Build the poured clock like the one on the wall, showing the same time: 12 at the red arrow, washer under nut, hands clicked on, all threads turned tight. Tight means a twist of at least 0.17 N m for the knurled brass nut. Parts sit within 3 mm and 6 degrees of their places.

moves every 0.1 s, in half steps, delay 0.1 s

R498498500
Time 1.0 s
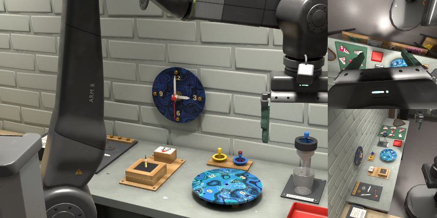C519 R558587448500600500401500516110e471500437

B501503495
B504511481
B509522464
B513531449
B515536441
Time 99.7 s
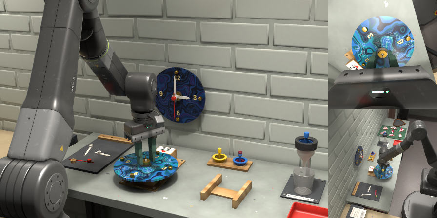C519 R480647556500600500424500435032e448518506

R500498498500400500500
R500498500500400500500
R500498500500398500500
R500500500500398500500
R500500498502400500500
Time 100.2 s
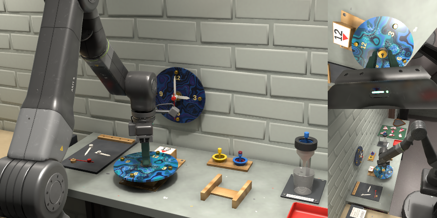C519 R480647556500600500512500401032e448518506

R500498498502400500500
R500498498500398500500
R498498498500406500500
R498500498500442500500
hold
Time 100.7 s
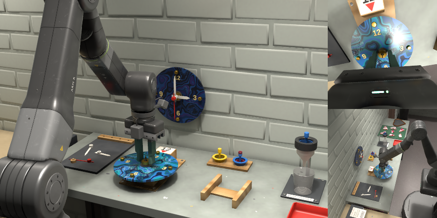C519 R480647556500600500585500448032e448518506

hold
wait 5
R500498500500500500489
hold
hold
hold
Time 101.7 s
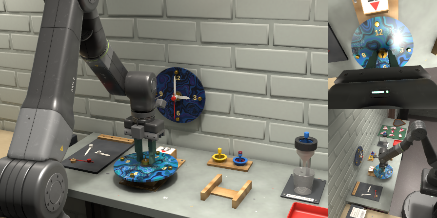C519 R480647556500600500587500451032e448518506

hold
R498500498502500500495
R500500498502522500500
R500502498500564500500
R499502496500592500500
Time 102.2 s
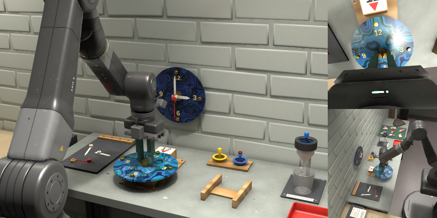C519 R480647556500600500586500449024e447518506

R499502496500600500500
R499502496500602500500
R499502496500602500500
R498502498500602500500
R498502498500602502500
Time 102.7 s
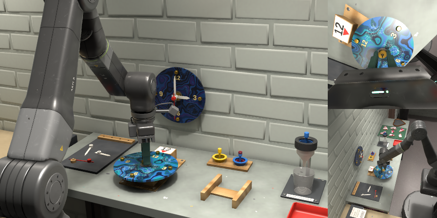C519 R480647556500600500506500400024e448518506

R498502498500602502500
R498502498500602500500
R498502498500602500500
R498502498500602500500
R498502498500602500500
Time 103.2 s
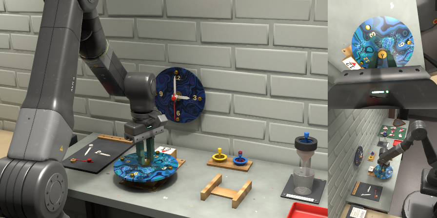C519 R480647556500600500420500439024e447518506

R498502498500602502500
R498502500500602502500
R498502500500602500500
R498502500500602500500
R498502500502602500500
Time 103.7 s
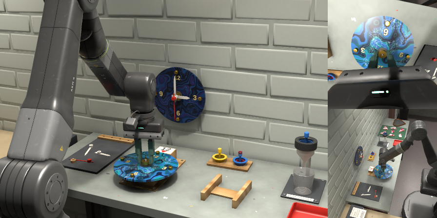C519 R479647556500600500405500532024e447518506

R500502500502602500500
R500502500500602500500
R500502500500602500500
R500502500500602500500
R500502500500602500500
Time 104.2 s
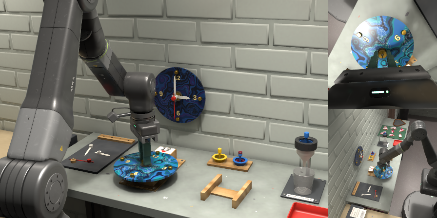C519 R479647556500600500473500596024e447518506

R500502500502602500500
R500502500502600500500
R500502500500600500500
R502502498500602500500
R502502498500602500500
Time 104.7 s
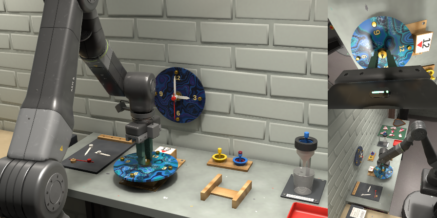C519 R479647556500600500564500577024e447518506

R502502498500602500500
R500502498500602500500
R500502498500580500500
R500500498500538500500
hold
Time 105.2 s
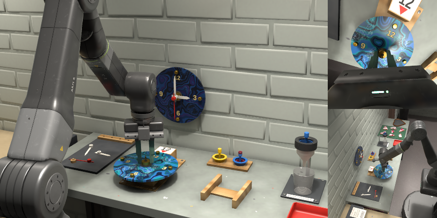C519 R480647556500600500600500497024e448518506

hold
R500500498500500500510
R500500498500500500508
hold
hold
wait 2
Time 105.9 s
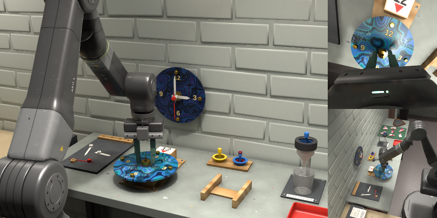C519 R480648557500600500600500493032e448518506

R500498498500494500500
R500498498500458500500
R498498498502418500500
R498498498502402500500
R499498496500400500500
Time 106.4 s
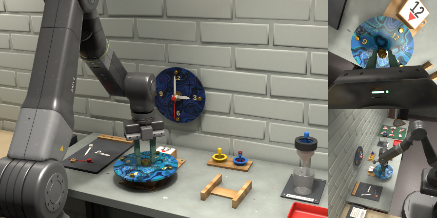C519 R479647556500600500594500534032e447518506

R499498496500398500500
R500498498500398500500
R500498498500400500500
R500500498500400500500
R500500498500398500500
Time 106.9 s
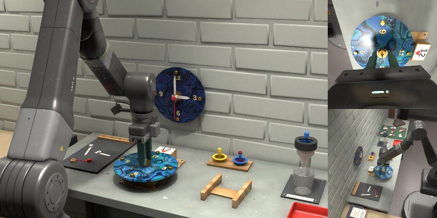C519 R479647556500600500534500594032e447518506

R499498496500398500500
R499498496500400500500
R500498498500400500500
R500500498500398500500
R500500498500398500500
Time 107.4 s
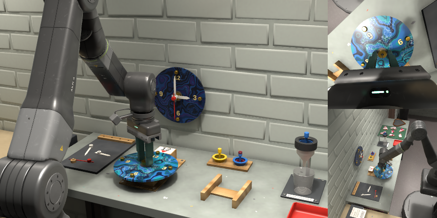C519 R479647556500600500434500575032e447518506

R502498498500400500500
R502498498500400500500
R500498498500398500500
R500500498500398500500
R500500500502400500500
